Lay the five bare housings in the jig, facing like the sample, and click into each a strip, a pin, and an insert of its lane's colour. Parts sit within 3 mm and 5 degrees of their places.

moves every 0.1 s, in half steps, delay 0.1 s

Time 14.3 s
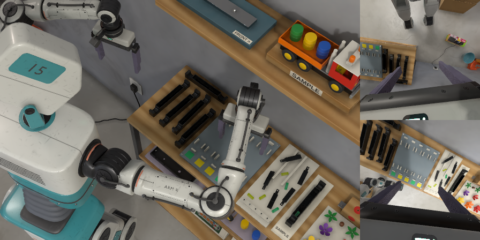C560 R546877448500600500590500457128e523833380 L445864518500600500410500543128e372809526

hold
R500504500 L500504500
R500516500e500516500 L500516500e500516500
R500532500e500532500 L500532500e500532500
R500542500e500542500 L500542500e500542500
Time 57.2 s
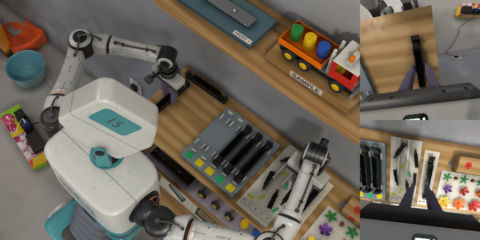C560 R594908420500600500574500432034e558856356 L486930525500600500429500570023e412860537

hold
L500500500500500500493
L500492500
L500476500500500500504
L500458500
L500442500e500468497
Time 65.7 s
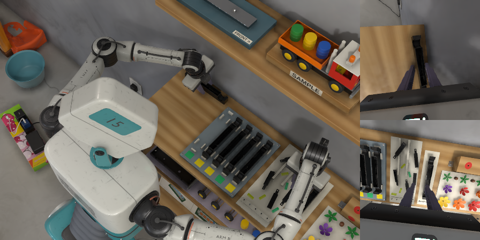C560 R594908420500600500574500432034e558855355 L521929537521595523563469571036e432863531

hold
hold
L500500500500500500481
hold
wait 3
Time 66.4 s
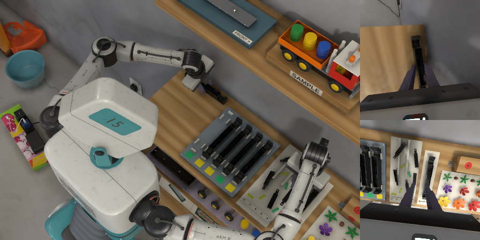C560 R594908420500600500574500432034e558855355 L521929537521595523563469571027e432863531

hold
L500498500
L500484500
L500466500500500500490
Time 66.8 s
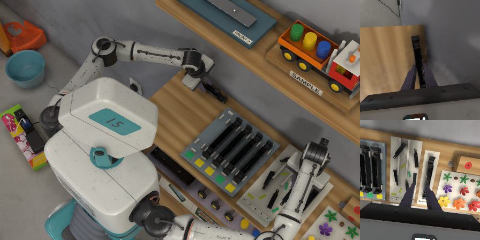C560 R594908420500600500574500432034e558855355 L521928537521595523563469571024e432863531

L500448500
L501448484500512506500e510466493
L503460459500536514500
L505476442502552518500
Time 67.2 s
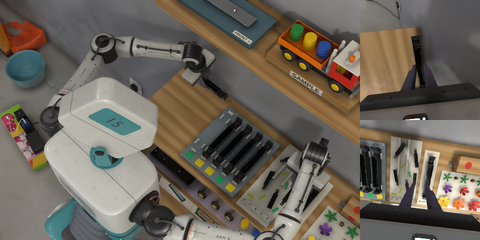C560 R594908420500600500574500432034e558855356 L521918535520596522569471566024e433857530

L505488436502556518500
L505496436502558518500
L507500435501558517500
L507500435498556517500
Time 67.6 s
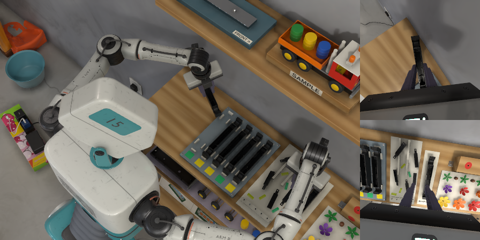C560 R594908420500600500574500432034e558855356 L522915520514598516594482529024e439855526

L505500436496558516500
L507500438496558513500e525494479
L507502438496558513500
L505500436495558511500
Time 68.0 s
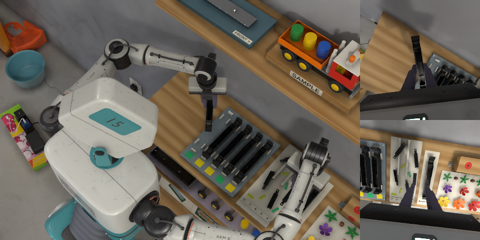C560 R594908420500600500574500432034e558855356 L524915506508599509599493485024e446854522

L505502436495558511500
L505508439495558509500
L507518438493556507500
L504524452495542506500
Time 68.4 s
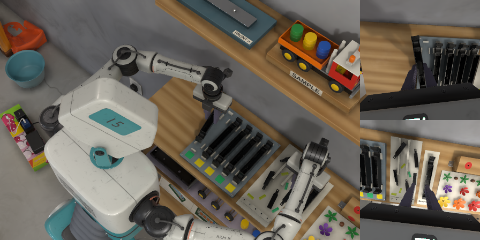C560 R594908420500600500574500432034e558855355 L525917492502600502583499444024e452856516

L501528479497520503500
L500522497
hold
hold
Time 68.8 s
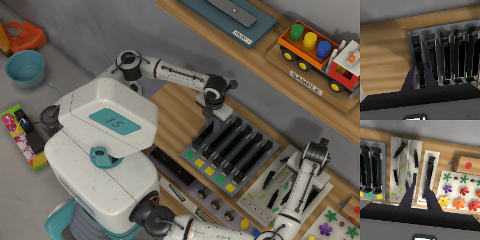C560 R594908420500600500574500432034e558855355 L525922487500600500574500432024e455859513

hold
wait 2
L500508500493500493500e484500517
L501516499488500486500e470512532
L500518500491500489500
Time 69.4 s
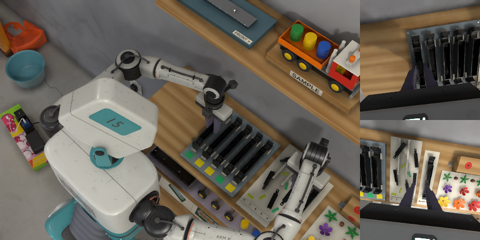C560 R594908420500600500574500432034e558856355 L526923487502600498574497433024e454859515

L500516500
hold
hold
L500500500
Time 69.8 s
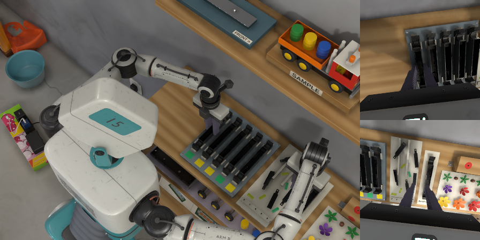C560 R594908420500600500574500432034e558855355 L526926487507600494574491433024e451862518

hold
R499502501499498501488 L500500500500500500511
R479512511493490504500
R457526517487482507500 L500494500
R443546523483476512500 L500468500
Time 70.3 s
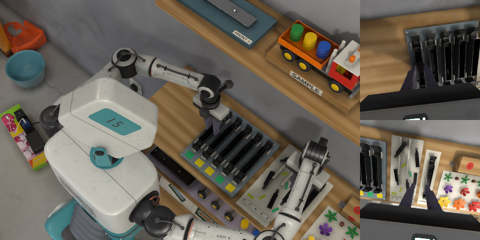C560 R594909420499600499575500433034e558855357 L526926487507600494574491433025e451862518

R438564524482474513500 L496440504
R454566520488478510500 L468440525
R473556511493488507500 L439454547500500503500
R487532505496494504500 L424470557502500504500e432484549
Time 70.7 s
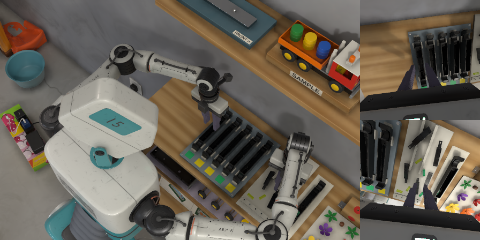C560 R581922425492599485586500450022e560859365 L523916490507600494574491433034e448858520

L421480560e429486546
L420486562502500504500e423494543
R500498500 L417486562502500504500e423496538
L418486560502500504500e423496532
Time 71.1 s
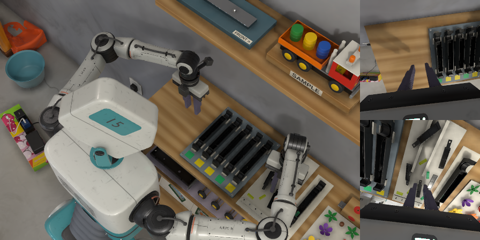C560 R579926426490598483588500452022e561860367 L505910503506600496574493433034e432855530

L420486562502500504500e423498526
L420486562502500504500e423496521
L418486560503500503500
L418486560504500504500
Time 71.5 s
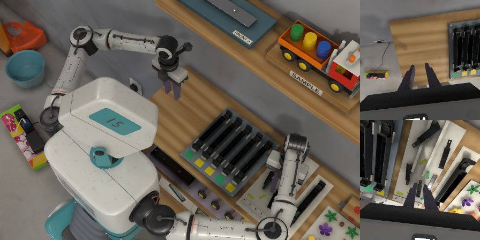C560 R579926426490598483588500452022e561860366 L487907516504600497574495433034e413854537

L420486562
L423486562502500504500
L425486559502500504500
L439488547
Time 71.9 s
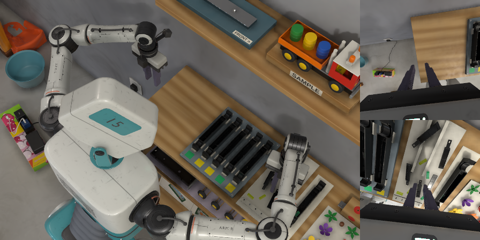C560 R579926426490598483588500452022e561860366 L469904530502600499574498433034e395855538

L454492534e460498496
L475496518e481492496
L493500504501500501500
hold
